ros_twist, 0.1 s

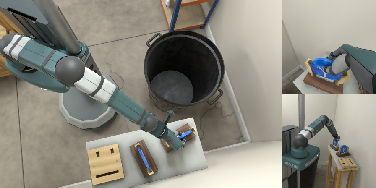R 100 772 1005, -41 37 -83, 66 75 1, 7, tips 15 34 124, 24 56 126, 7 57 125. Base. Camera 223 621 1994, -24 -11 -97, -39 92 -1

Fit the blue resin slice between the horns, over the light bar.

twist: {linear: {x: -0.004, y: -0.006, z: -0.017}, angular: {x: 0.00, y: 0.00, z: 0.00}}
gripper: {position: 0.000}
thumb: {thumb_x: 0.000, thumb_y: 0.000, thumb_z: 0.000}
index: {index_x: 0.000, index_y: 0.000, index_z: 0.000}
middle: {middle_x: 0.000, middle_y: 0.000, middle_z: 0.000}
cmd_vel: {linear: {x: 0.000, y: 0.000}, angular: {z: 0.00}}
